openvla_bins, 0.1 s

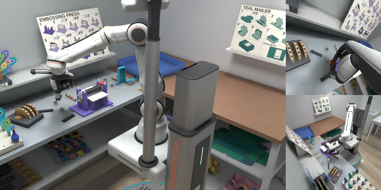R -446 15 1627, -4 89 46, -15 -46 88, 6, tips 25 47 154, 26 84 156, 9 64 89, -14 59 80, -31 59 72. Base. Camera 889, 2 -89 -46

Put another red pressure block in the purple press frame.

136 121 131 128 146 137 0 128 128 128 128 128 128 128 128 128 128 128 128 128 128 128 128 128 128
